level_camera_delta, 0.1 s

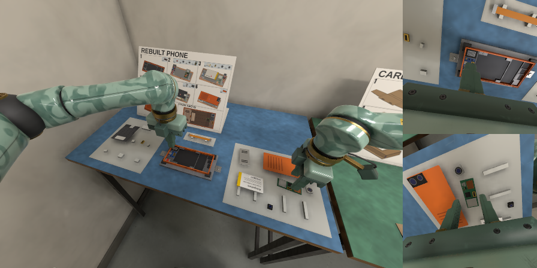R 281 407 207, 0 100 0, -41 0 -91, 38. L -104 392 334, 0 100 -1, 95 0 -31, 0. Base. Head 8 46. Camera 455, 0 72 70, 100 0 0

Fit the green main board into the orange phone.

R499516499500500500500 L487489513500500500518
